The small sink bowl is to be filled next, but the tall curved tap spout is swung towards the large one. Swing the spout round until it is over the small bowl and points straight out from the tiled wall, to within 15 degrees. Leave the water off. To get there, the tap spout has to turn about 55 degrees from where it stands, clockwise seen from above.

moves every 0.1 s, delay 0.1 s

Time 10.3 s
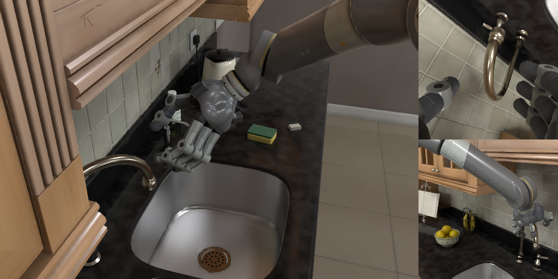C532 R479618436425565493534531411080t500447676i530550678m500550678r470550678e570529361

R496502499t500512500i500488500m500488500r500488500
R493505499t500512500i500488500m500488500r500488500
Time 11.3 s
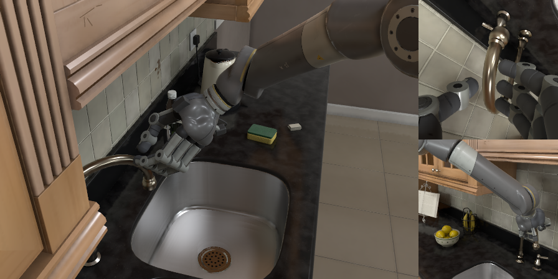C532 R469626435425566493535531411025t500474676i530522678m500522678r470522678e565534364

R492506499t500509498i500494499m500494499r500494499
R493505499t500499502i500499501m500499501r500499501e499504504
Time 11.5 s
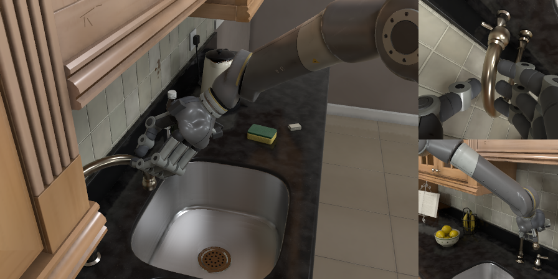C532 R468628435425565493535531411019t500478675i530520678m500520678r470520678e563535364

R494505499t500502500i500499500m500499500r500499500
R494505500
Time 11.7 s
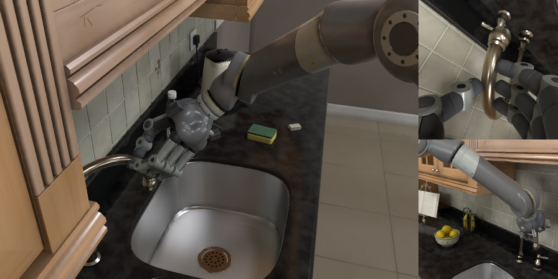C532 R467628435425565493535531411017t500479675i530519678m500520678r470520678e563535365

R493505500
R495504500t500503499i500497499m500498499r500497499
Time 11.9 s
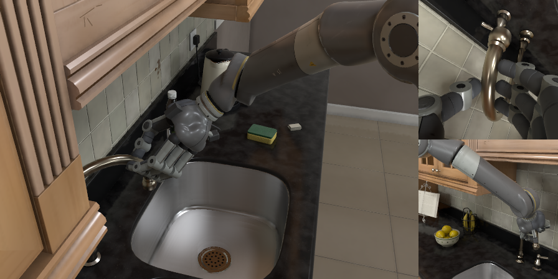C532 R466629435425566493535531411018t500479675i530521678m500520678r470521678e563536365

R496503500i500495499r500496499
Rt500505498
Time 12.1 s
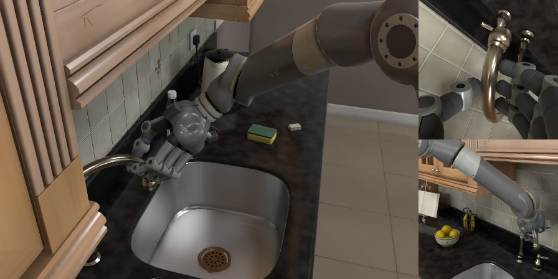C532 R466630435425566493535531411018t500479675i530522678m500520678r470521678e562536366

Ri500494498m500497499
Rt500507497r500495498
Ri500493498
R499501498499501500500t500508497m500496499r500494498
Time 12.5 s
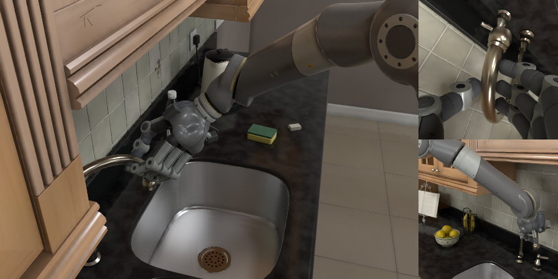C532 R465630435425566493534531411018t500479675i530522678m500520678r470521678e562537366

R502501495498502499500i500492498
R506501489497504498500t500510497
